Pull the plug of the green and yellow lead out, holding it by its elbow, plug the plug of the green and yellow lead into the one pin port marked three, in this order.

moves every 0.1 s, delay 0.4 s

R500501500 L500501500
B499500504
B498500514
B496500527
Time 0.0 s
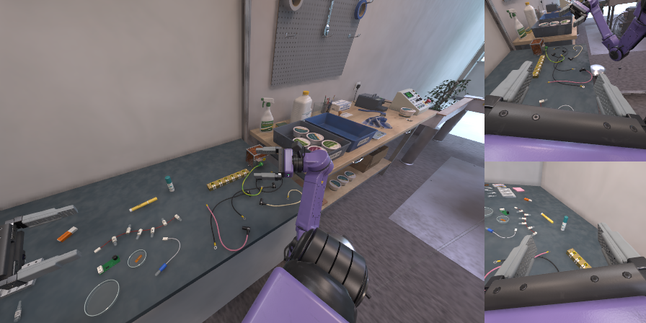C538 R511595369403514518510457590094e548649303 L410585296578518560553531421094e391551187

R499500499 L499501498 B494500541
R498500498 B493500552
L499501497 B492499562
B490499569
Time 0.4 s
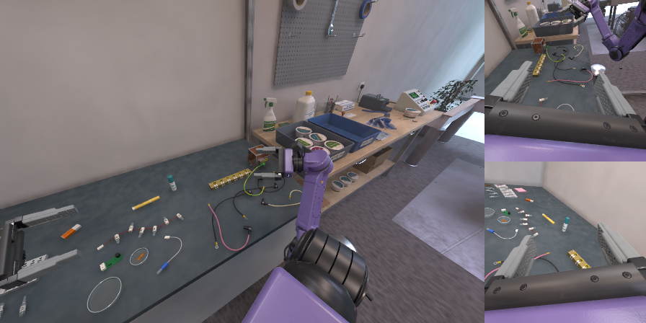C538 R511596369403514518510457590094e548648303 L410585296578518559553531421094e390551188

R499501500 B489499573
B489499575
B489499574
B490499571
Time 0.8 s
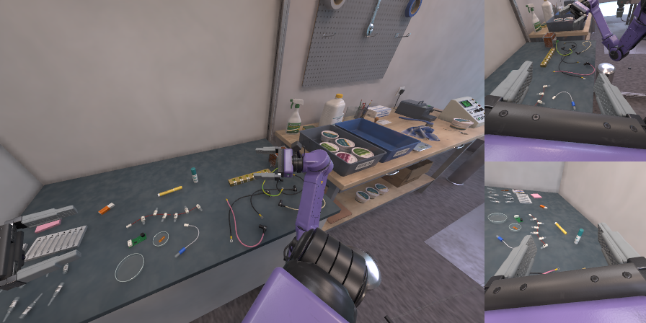C538 R511595369403514518510457590094e549649302 L410585296578518559553531421094e390551190

B491499565
B492499557
B493500546
R502501500 B495500534
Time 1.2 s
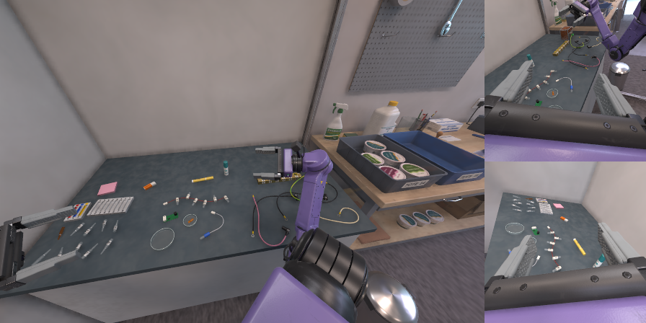C538 R511595369403514518510457590094e549649303 L410585295578518560553531421094e390551190

B497500521
L501501502 B499500509
R502502501
L501501502
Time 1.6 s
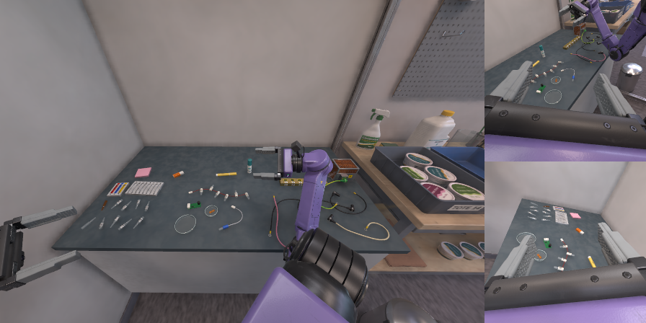C538 R511595369403514518510457590094e548649304 L410585296578518560553531421094e391551187

R501501500
hold
hold
hold
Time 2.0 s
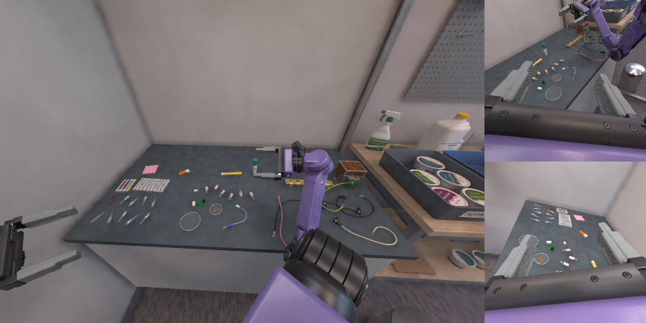C538 R511595369403514518510457590094e548648303 L410585296578518560553531421094e391551186

R504503501500501499488
R522510505502506495500
R544519509504512491482
R561525512506517488500
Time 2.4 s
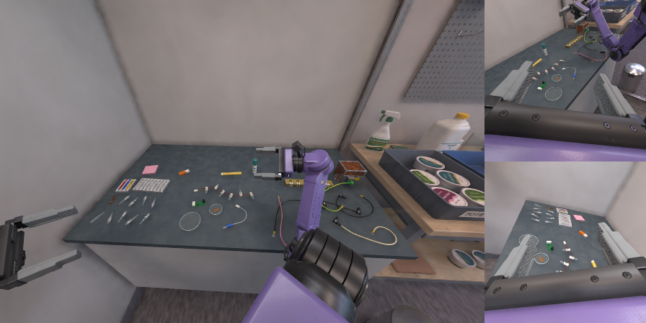C538 R511595369403514518510457590094e548649303 L410585296578518560553531421094e391551187

R570529514506519486488
R572529514506520485500
R573530515506520484490
R573530514506520484500
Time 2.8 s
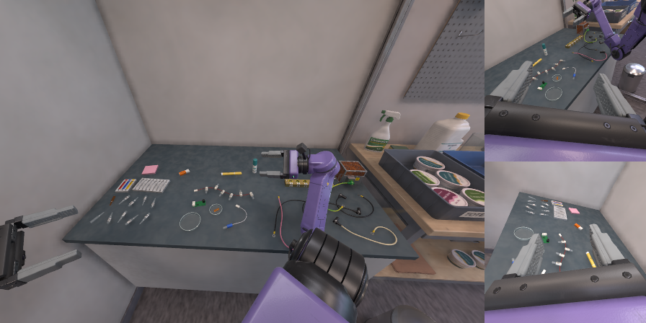C538 R517598370404518523513455588070e551648301 L410585296578518559553531421094e391551187

R574530514506520484492
R575529514506521485500
R576529514506521485494
R576529514506521485500
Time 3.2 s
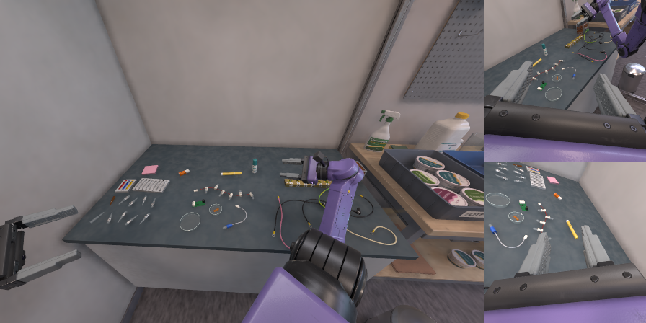C538 R542608376417531547525445580048e560648294 L410585296578518559553531421094e391551187

R576529514506521484496
R576529513506521484500
R576529513506521484500
R576528512506521485500
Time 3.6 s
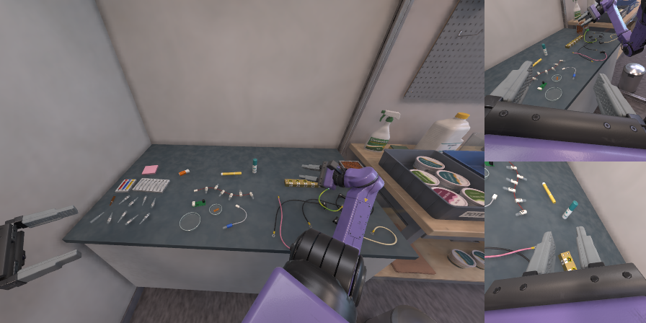C538 R563615380433538564531436571034e565647288 L410585296578518559553531421094e391551187

R576528512506521485500
R576527512506521485500
R576527511507521484500
R577527511507521484500
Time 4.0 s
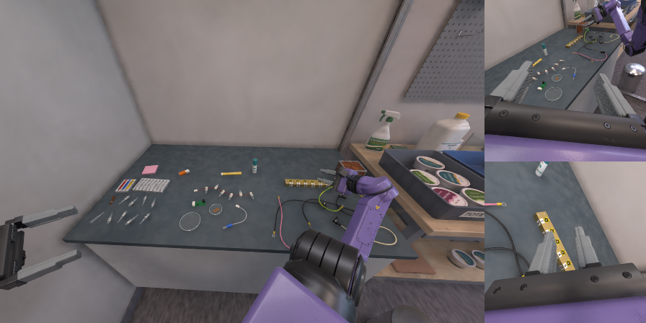C538 R590625385459543580534425557030e567647286 L410585296578518560553531421094e391551187

R577527511506521484500
R577527511506522485500
R572526510506521486500
R552519507504515490500
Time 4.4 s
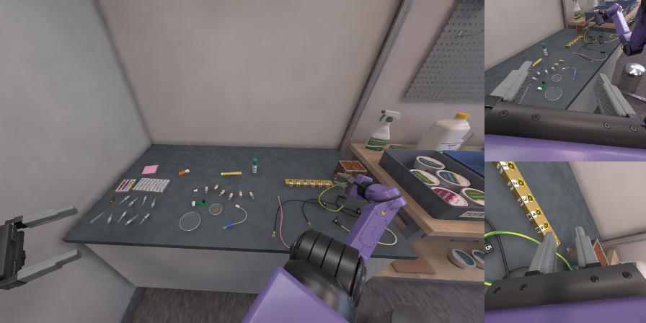C538 R614633389484541590532416544030e566647288 L410585296578518560553531421094e391551187

R529512503502509494500
hold
R503502500
hold
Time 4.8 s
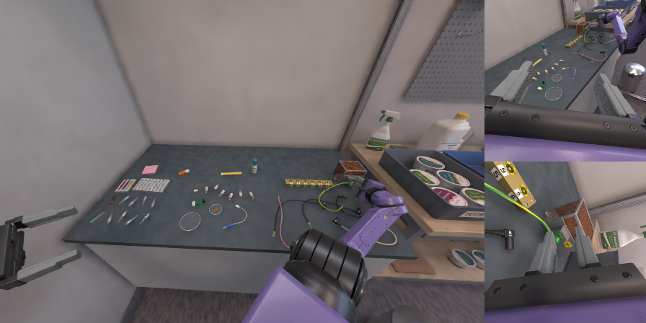C538 R638641392511535593526409531030e565646295 L410585296578518560553531421094e391551187

hold
hold
hold
hold
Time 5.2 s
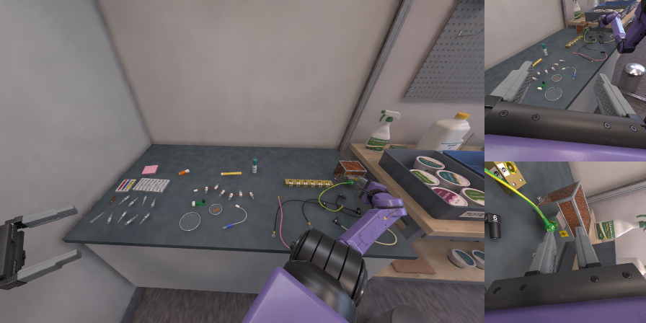C538 R643643393517533593524407529030e565645298 L410585296578518560553531421094e391551187

R500502500
hold
R500502501
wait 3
R502511504501501499500
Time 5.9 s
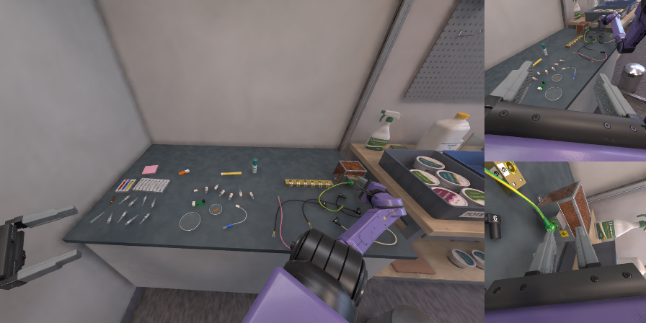C538 R643643393517533593524407529030e564645298 L410585296578518559553531421094e391551187

R504522508
R506529512
R506529515500502500500
R506524516
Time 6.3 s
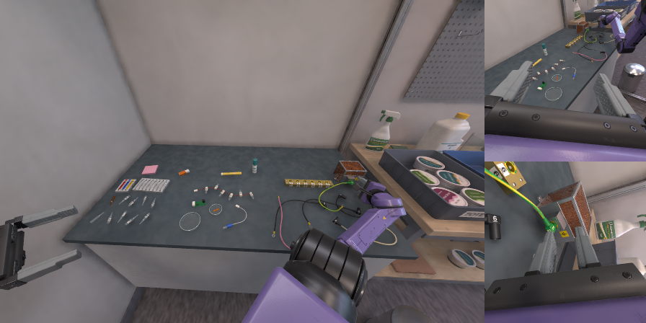C538 R643643393517533593524407529030e564645298 L410585296578518559553531421094e391551187

R505518517
R504512517
R503509517
R503507514502502505500
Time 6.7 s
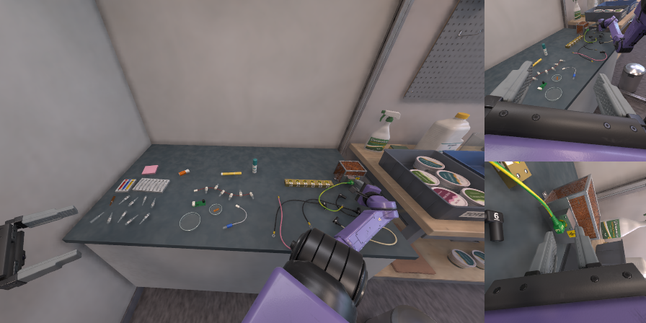C538 R644651397518533593524407528030e564644301 L410585296578518560553531421094e391551187

R502505510504503510500
R501503505506505515500
R500502503507506519496
R500501502508506521500
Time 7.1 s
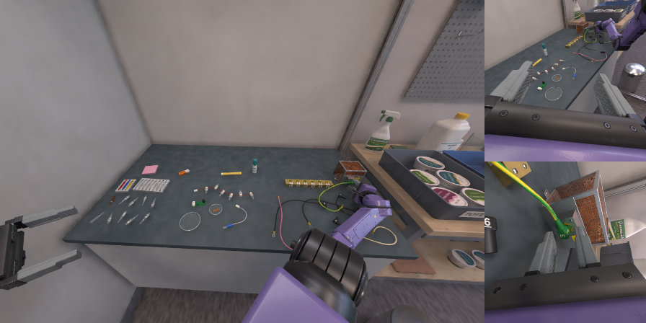C538 R646655402519533593524407528030e565642305 L410585296578518560553531421094e391551187

R500501501508506522496
R500501501509506522500
R501501501509507521500
R500501501509507521500e495499506
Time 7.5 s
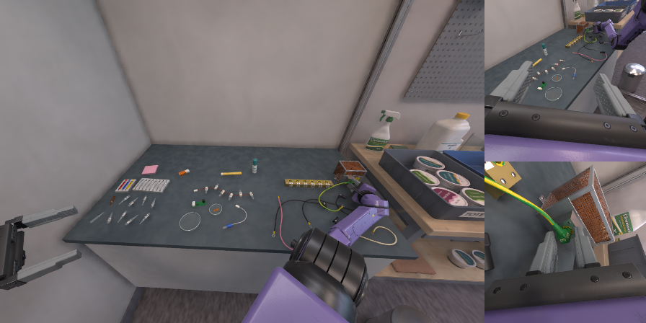C538 R646656404519530594541411520026e564641309 L410585296578518560553531421094e391551187

R501500501508507521497
R501500501508507522500
R501500501508506521497
R501500501506505515500
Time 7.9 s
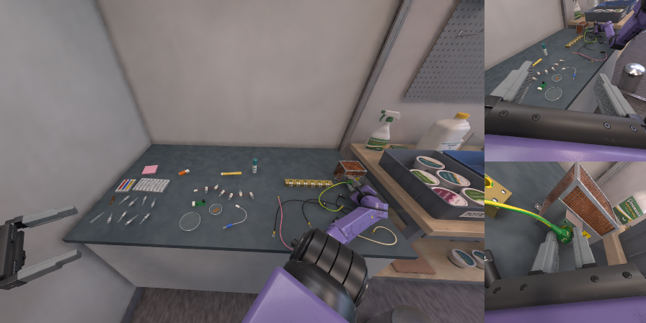C538 R646656404518526595562422509025e562640311 L410585296578518560553531421094e391551187

R501500501504503509500
hold
R501500501501501501490
R501500501500500500490
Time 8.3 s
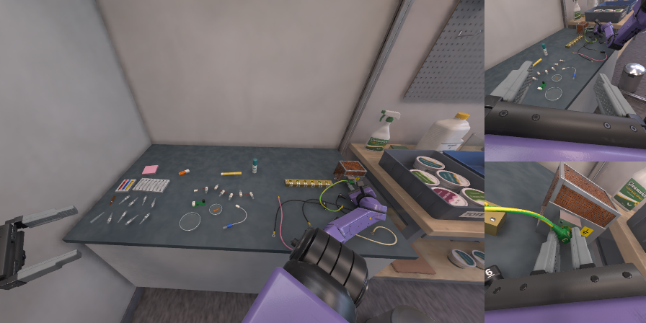C538 R646656405519522596579438498021e561640313 L410585296578518560553531421094e391551187

R501501501500500500493
R501501501500500500493
R501501501500501499494
hold
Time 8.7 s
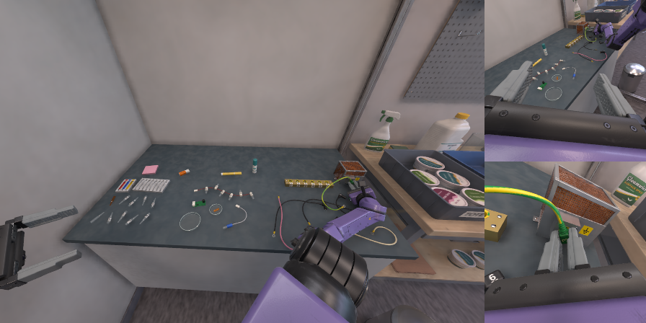C538 R646656405520521596582443496013e560639314 L410585296578518560553531421094e391551187

hold
hold
hold
R501501501500500500500
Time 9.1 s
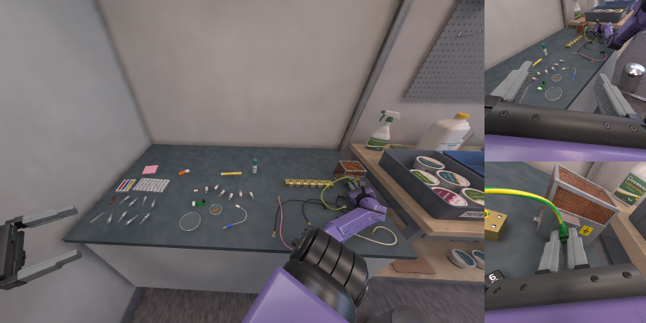C538 R646656405520521596582443496013e560639314 L410585296578518560553531421094e391551187

hold
hold
hold
R501501498
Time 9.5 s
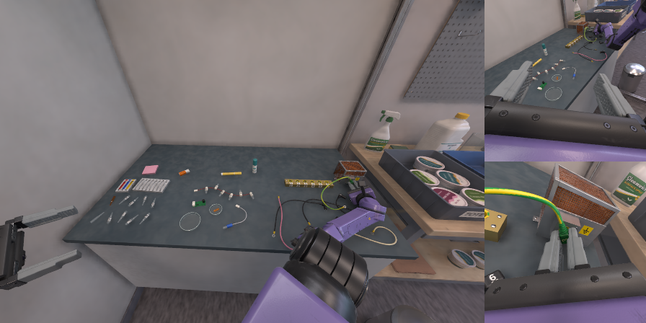C538 R646656405520521596582443496013e560639314 L410585296578518560553531421094e391551187

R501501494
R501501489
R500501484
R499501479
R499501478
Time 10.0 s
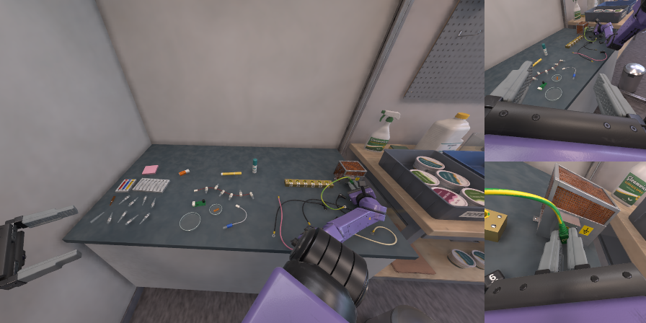C538 R646656404520521596582443496013e560639314 L410585296578518559553531421094e391551187

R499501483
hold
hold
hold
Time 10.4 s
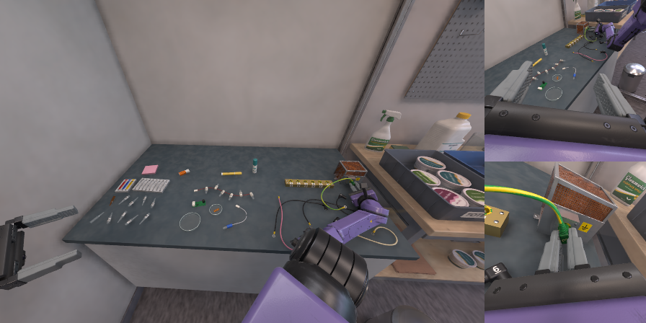C538 R646656400520521596582443495013e559641312 L410585296578518559553531421094e391551186

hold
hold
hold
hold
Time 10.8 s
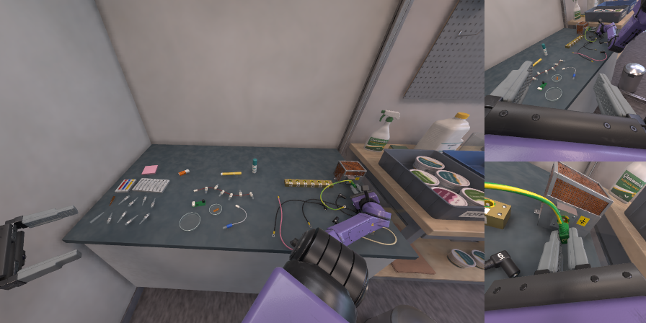C538 R646656398520521596582443496014e558642310 L410585296578518559553531421094e391551186

R498493500495496496500
R495484500490491492500
R493477499486488489500
R492475498485486488500
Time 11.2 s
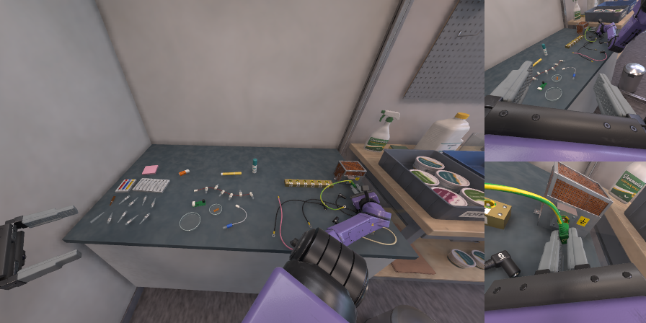C538 R646656398520521596582443496013e558642311 L410585296578518560553531421094e391551187

R492475498484486487500
R492475499484486487500
R492475499484486487500
R491475498484486487500
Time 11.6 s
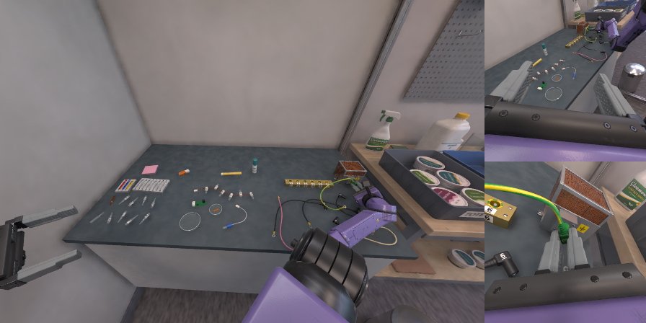C538 R644651398514530594576436509013e561642308 L410585296578518559553531421094e391551187

R490476498484486487500
R489478499484486488500
R486479501484485488500
R483481502483485488500
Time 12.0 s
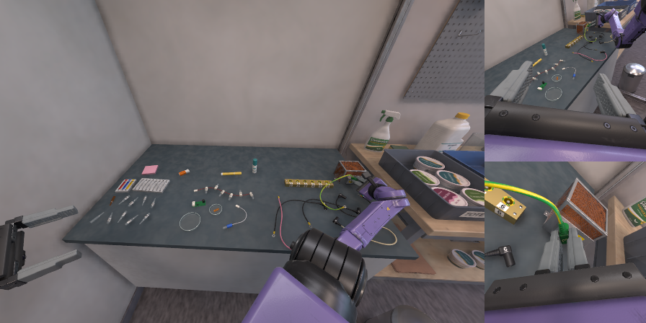C538 R642643397505545589563429531013e570640304 L410585296578518559553531421094e391551187

R479484504483486487500
R475487505484486487500
R470491508484486487500
R465494510484486488500
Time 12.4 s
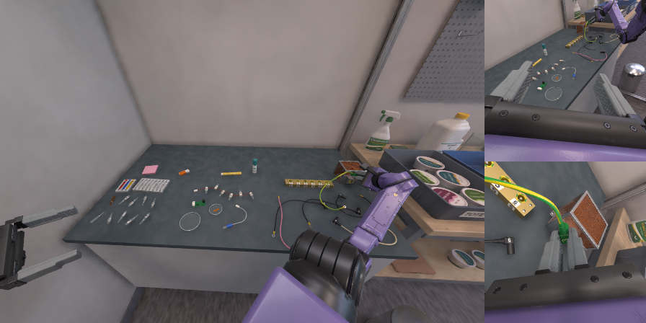C538 R638636397499559581547429553013e579635300 L410585296578518559553531421094e391551187

R460497513483486488500
R457500514483486488500
R455501515484486487500
R454501515484486487500
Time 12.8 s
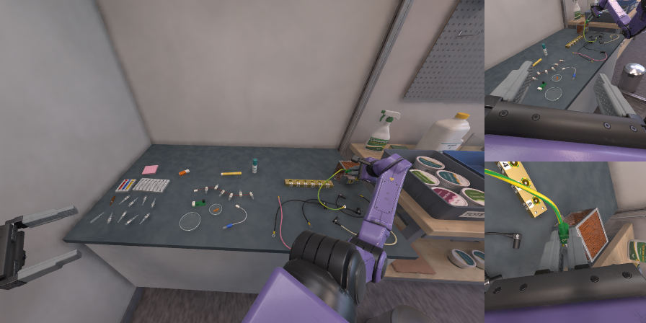C538 R630631399498573568527435571013e587628299 L410585296578518559553531421094e391551187

R454501515484486487500
R454501515484486488500
R455501515484486488500
R456501515484486488500
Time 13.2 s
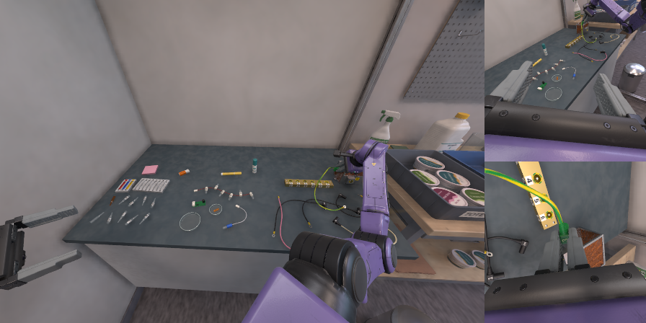C538 R617631404500584554507446584013e591622302 L410585296578518560553531421094e391551187

R459505514484486487500
R462511513484486487500
R470523510484486488500
R478533507484487488500
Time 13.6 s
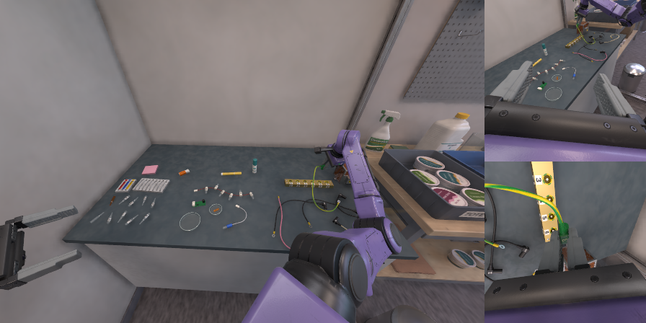C538 R602631408505592538487463592013e593613308 L410585296578518560553531421094e391551187

R486542504485488489500
R492545503488489490500
R496541501491492493500
R498532500
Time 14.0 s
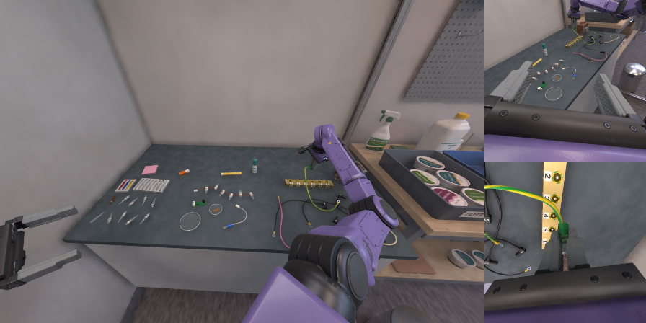C538 R590635412514596522468483593013e592603318 L410585296578518560553531421094e391551187

R499520500
R499510500500499500500
hold
R500502500
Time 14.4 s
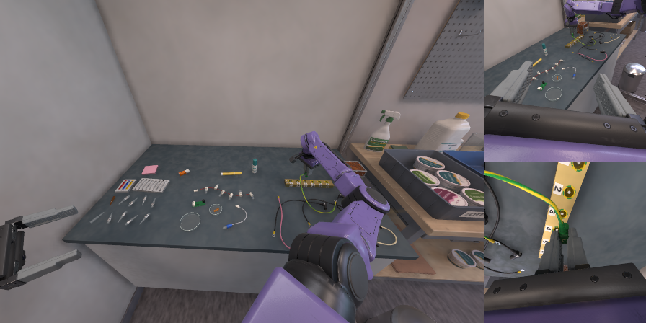C538 R588649413523597511457500590013e589600324 L410585296578518560553531421094e391551186

hold
hold
R500504498
R499508497500500499500e502498499
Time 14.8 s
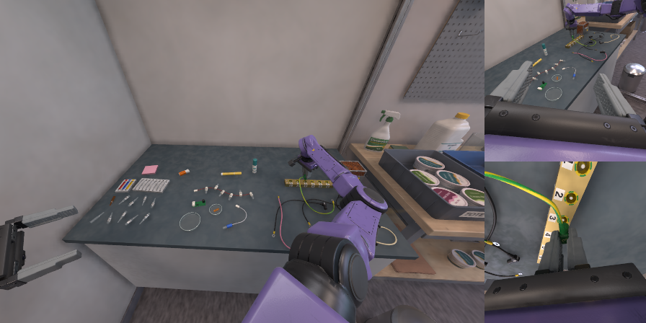C538 R587652413523597511456500590013e588600325 L410585296578518560553531421094e391551187

R499510497e502499498
R499510498
R500510499
R500510500
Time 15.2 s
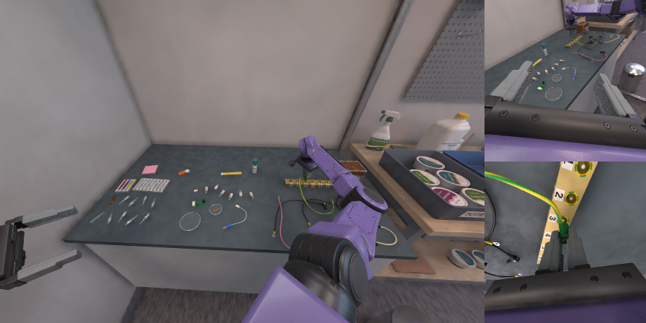C538 R587653413523597511456500590013e588601324 L410585296578518559553531421094e391551187

R500510500
R500511500
R500513500
R500515500
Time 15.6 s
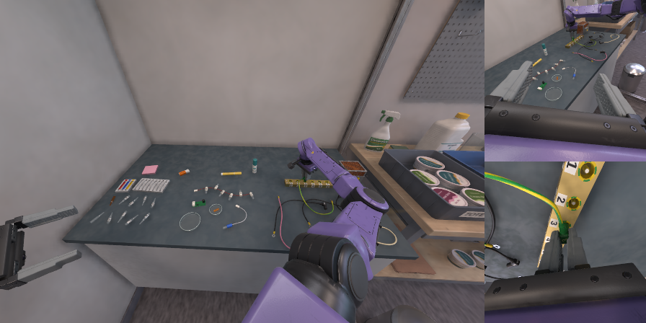C538 R587656413524597511456501590013e588601324 L410585296578518559553531421094e391551187

R500516500
R500518500
R500518500
R500513500
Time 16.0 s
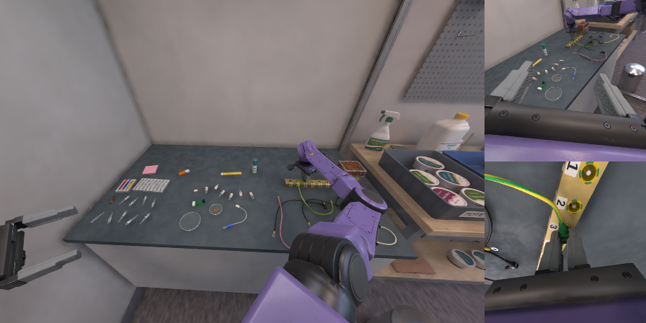C538 R587658413524596511456500590013e588601325 L410585296578518560553531421094e391551187

R501510499
R501506499
R501502499
R500499499
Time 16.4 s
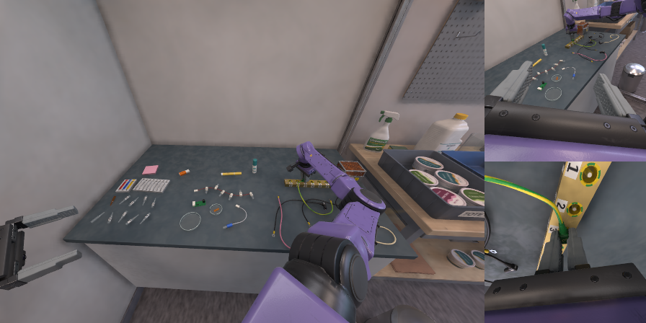C538 R587659414525596512456500590013e588602326 L410585296578518560553531421094e391551188

R500498499499500501500
hold
hold
hold
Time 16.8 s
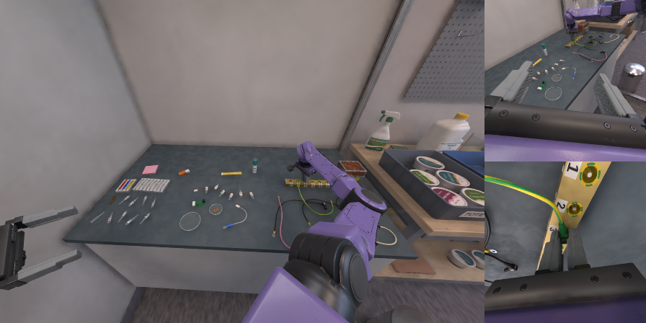C538 R587659413524596512456500590013e588602324 L410585296578518560553531421094e391551187

R499498499500500500517
hold
hold
hold
R500501501
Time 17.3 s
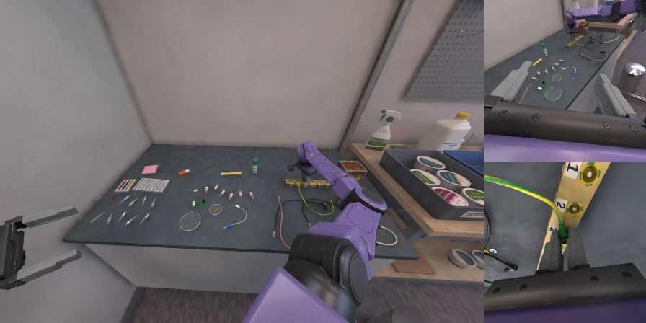C538 R587659412523597511456501590013e588602323 L410585296578518559553531421094e391551186

R499496500
R498489499
R497481498
R497475498
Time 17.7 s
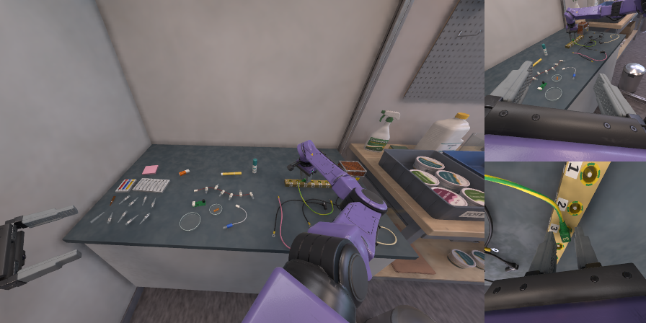C538 R587658413523597511456501590030e588602324 L410585296578518560553531421094e391551187

R496469498
R496463498
R495459498
R495459498
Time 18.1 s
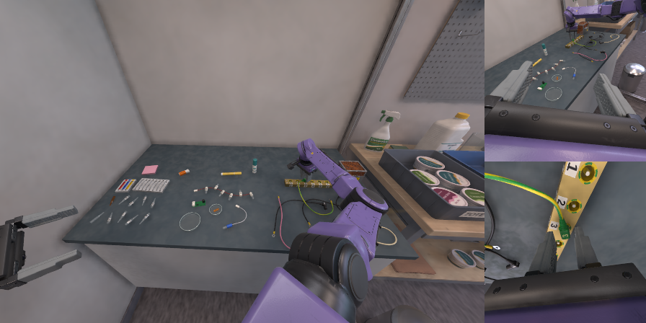C538 R587655412523597511456501590030e588601324 L410585296578518559553531421094e391551187

R496470498
hold
hold
hold
